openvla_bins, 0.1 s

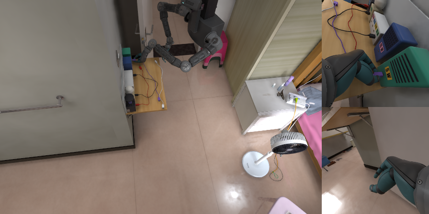R 65 -504 2380, 31 92 25, -91 36 -22, 14, tips 15 27 124, 15 68 126, 6 43 74, -10 40 66. L -234 -429 1987, -81 9 57, -6 -100 8, 3, tips 16 -34 124, 16 -58 125, 7 -45 63, -10 -43 56. Base. Camera 2357, 1 -50 -87

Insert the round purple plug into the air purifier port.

128 128 128 128 128 128 37 128 128 128 128 128 128 128 128 128 128 128 128 126 127 128 128 128 128 0 128 128 128 128 128 128 128 128 128 128 128 128 128 128 128
